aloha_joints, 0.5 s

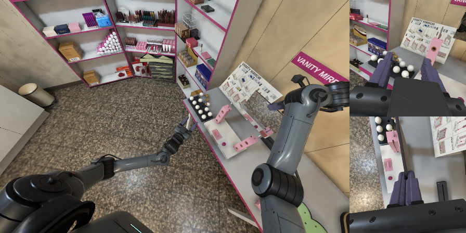R joints 63 -3 -1 55 62 -108 69, 720 -221 450, 31 29 -91, 82 -57 10, 4. L joints 7 22 -53 92 42 -5 22, 566 105 245, 99 -14 0, -14 -99 0, 56. Torso joints 659. Base. Head 29 61. Camera 217 32 915, 42 24 -87, 49 -87 0
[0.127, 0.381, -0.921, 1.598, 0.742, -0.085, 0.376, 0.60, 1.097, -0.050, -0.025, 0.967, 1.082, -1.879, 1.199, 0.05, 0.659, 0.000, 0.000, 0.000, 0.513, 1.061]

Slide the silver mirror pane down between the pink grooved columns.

[0.127, 0.381, -0.920, 1.598, 0.741, -0.085, 0.377, 0.60, 1.131, -0.117, -0.039, 0.902, 1.107, -1.908, 1.284, 0.00, 0.659, 0.000, 0.000, 0.000, 0.513, 1.061]
